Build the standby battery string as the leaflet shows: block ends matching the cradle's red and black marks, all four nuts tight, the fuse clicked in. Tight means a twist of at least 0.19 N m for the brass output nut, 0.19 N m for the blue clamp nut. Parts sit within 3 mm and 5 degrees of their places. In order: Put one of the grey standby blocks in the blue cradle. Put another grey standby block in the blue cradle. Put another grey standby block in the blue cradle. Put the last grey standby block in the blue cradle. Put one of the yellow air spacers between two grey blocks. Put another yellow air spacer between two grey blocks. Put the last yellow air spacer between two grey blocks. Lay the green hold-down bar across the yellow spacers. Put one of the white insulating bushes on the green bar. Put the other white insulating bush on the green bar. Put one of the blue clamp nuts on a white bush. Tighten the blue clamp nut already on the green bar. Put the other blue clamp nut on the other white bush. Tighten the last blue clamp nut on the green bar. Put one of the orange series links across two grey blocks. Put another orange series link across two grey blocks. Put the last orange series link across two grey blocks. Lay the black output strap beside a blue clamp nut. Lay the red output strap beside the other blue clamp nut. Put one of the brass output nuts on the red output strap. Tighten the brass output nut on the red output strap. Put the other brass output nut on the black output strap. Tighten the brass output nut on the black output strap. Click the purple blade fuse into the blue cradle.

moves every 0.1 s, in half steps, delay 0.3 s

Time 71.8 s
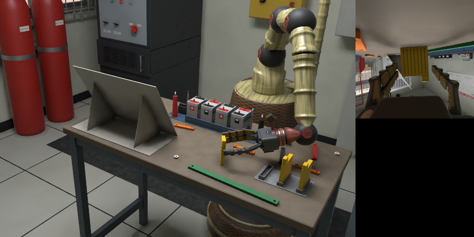C525 R547665542404527509491500400100e617559603

R497466503496500445500
R495470504497502445500
R495472505497502445500
R495476505496500445500
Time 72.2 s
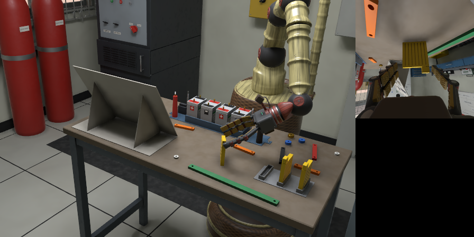C525 R547657543421561507491500400100e612540617

R495478505496500445500
R495484505496500445500
R495488504496500445500
R495492504498500447500
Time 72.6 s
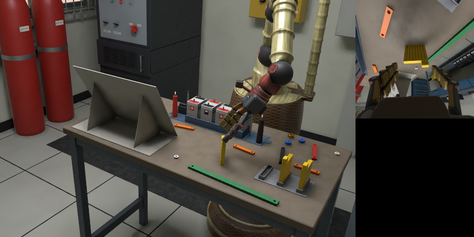C525 R546652543451587505491500400100e604529628

R495496504497500449500
R499498502497500459500
R501500504499500473500
R503502503499500488500
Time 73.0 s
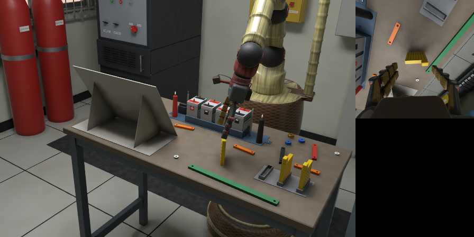C525 R544649543488599501491500400100e593528631

R503500503
hold
R505500503
hold
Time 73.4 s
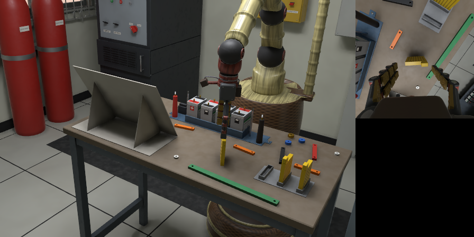C525 R544649543500600499491499400100e590529631

hold
R502500501
hold
hold
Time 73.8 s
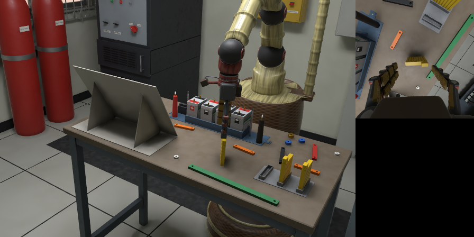C525 R544649543500600500491499400100e590529631

hold
hold
R504500501
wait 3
R504494499500510500500
R505488495500524500460
R504484491500546500460
R503482489498566501460
R503480489498582501500
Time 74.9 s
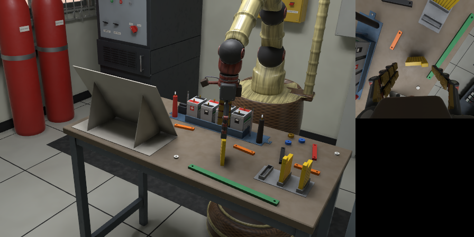C525 R544649543500600500485500401100e590529631

R505478488500592500460
R505478486500596500460
R503480487498596501460
R503484489498594501460
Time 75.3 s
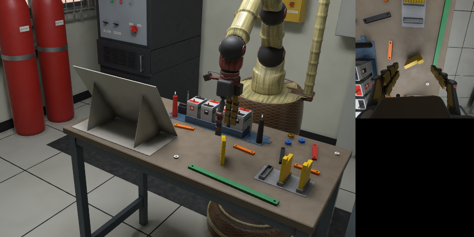C525 R544645540500600500437500422087e590529630

R503488487498588501467
R505508486500566500500
R505528488500540500500
R504534493500518500500
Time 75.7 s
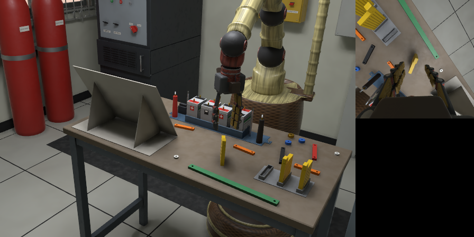C525 R544641537500600500401500483052e590529629

R502524499
R503514503
hold
hold
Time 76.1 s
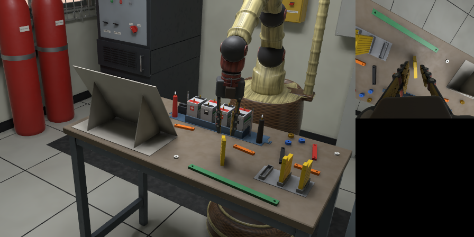C525 R544646534500600501400500510032e589532625

hold
hold
R502506499
R501516498498502501500
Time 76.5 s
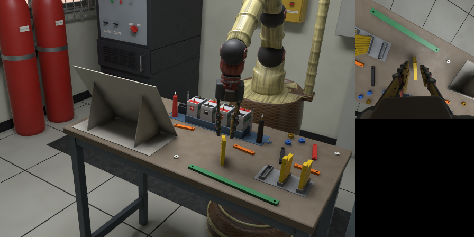C525 R544647534500600500400500509032e589532625

R502528499
R502532501500500500467
R504526501
R504516499
hold
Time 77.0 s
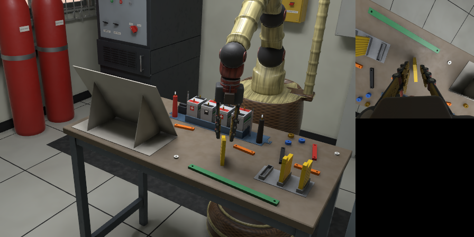C525 R544652534500600500401500510032e588534623

hold
hold
hold
R502500501
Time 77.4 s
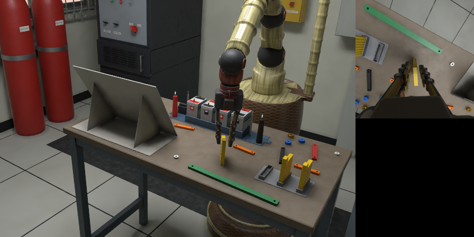C525 R544655534500600500401500510019e588535623

hold
hold
hold
hold
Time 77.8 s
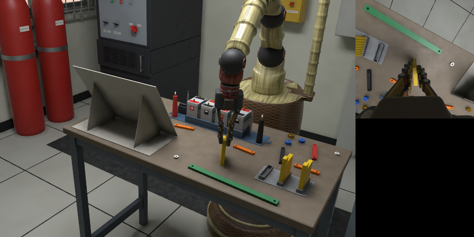C525 R544655534500600500401500510012e588535623

R503490503
R503480503
R503468503
R504460505
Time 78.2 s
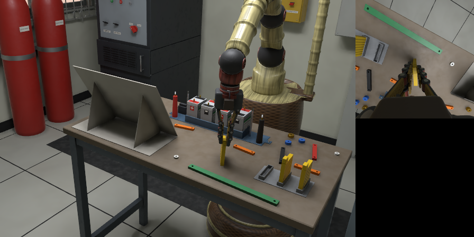C525 R544655534500600500401500510012e588535623

R508440521500502500500
R513422540500506500500
R519416571500514500500
R524422595502520499500
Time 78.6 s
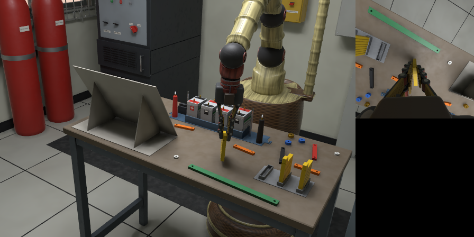C525 R544648535500600500401500510012e590531627

R525434609502528499500
R527444613502534499500
R527448615504536499500
R527448615504536499500
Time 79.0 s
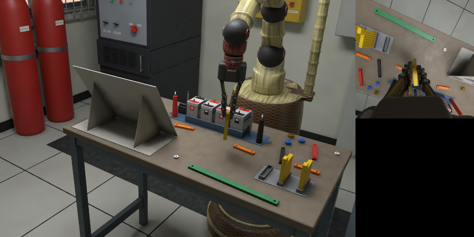C525 R548630551500600499402500522012e597518646

R528456619502532499500
R528470617502528499500
R525500601504518499500
R518528576504508499500
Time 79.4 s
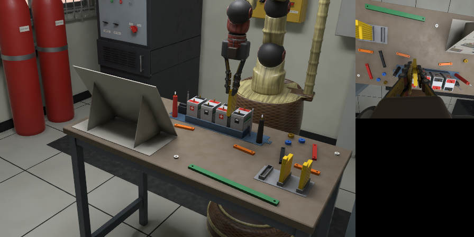C525 R554619575499600499411500546012e608510669

R509542541
R504538515502502499500
R504530505
R504522505
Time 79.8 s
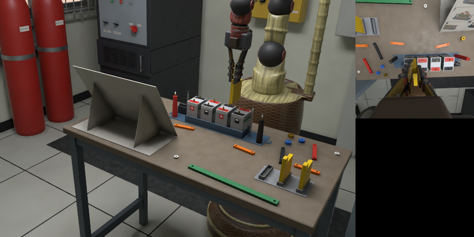C525 R558620595500600499417500556012e614509680

R505512505
R505506503
hold
hold
